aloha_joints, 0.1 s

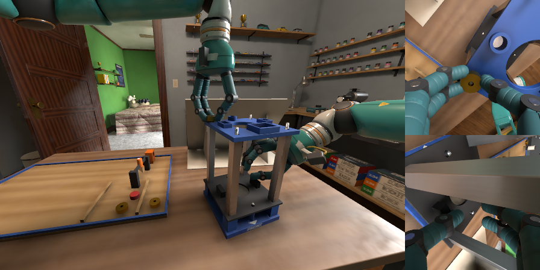R joints 72 33 -56 58 -59 71 97, 527 13 97, -23 78 -58, -17 56 81, 21, tips 0 -19 145, 12 19 146, -12 19 146. L joints 97 48 -65 89 -87 98 -50, 506 114 236, 1 0 -100, -37 -93 -1, 14, tips 0 16 144, 12 -13 146, -12 -17 146. Torso joints 470. Base. Head 19 17. Camera 195 31 286, 90 32 -30, 33 -94 0
[1.685, 0.840, -1.139, 1.550, -1.510, 1.702, -0.873, 0.11, 0.000, 0.016, 0.144, 0.012, -0.013, 0.146, -0.012, -0.017, 0.146, 1.258, 0.567, -0.982, 1.014, -1.028, 1.237, 1.691, 0.17, 0.000, -0.019, 0.145, 0.012, 0.019, 0.146, -0.012, 0.019, 0.146, 0.470, 0.000, 0.000, 0.000, 0.339, 0.301]

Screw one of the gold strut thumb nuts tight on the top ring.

[1.674, 0.840, -1.125, 1.553, -1.511, 1.710, -1.379, 0.00, 0.000, -0.012, 0.129, 0.012, 0.010, 0.135, -0.012, 0.007, 0.135, 1.257, 0.566, -0.983, 1.013, -1.031, 1.236, 1.690, 0.23, 0.000, -0.027, 0.147, 0.012, 0.019, 0.146, -0.012, 0.019, 0.146, 0.469, 0.000, 0.000, 0.000, 0.338, 0.301]
